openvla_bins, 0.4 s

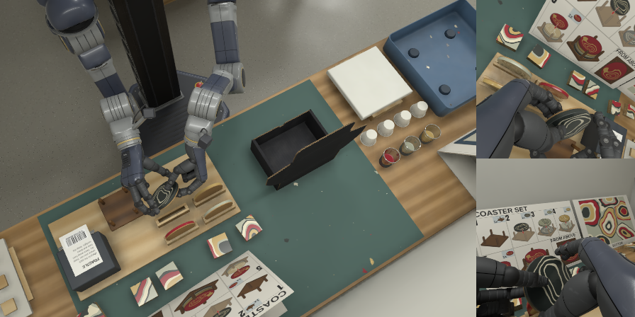R -192 86 1059, 60 64 49, -24 72 -65, 96, tips 15 -12 123, 24 105 124, 6 106 125, -10 40 67, -21 39 59. L -167 76 1057, -78 60 18, -60 -63 -50, 4, tips 15 -38 124, 24 -58 125, 7 -57 125, -10 -43 56, -22 -42 51. Base. Camera 1211, 3 -36 -93

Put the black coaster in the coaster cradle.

128 129 128 132 126 126 226 128 135 129 128 122 129 129 120 128 128 128 128 128 128 128 128 128 128 128 128 128 0 128 128 128 128 128 128 128 128 128 128 128 128 128 128 128 128 128 128
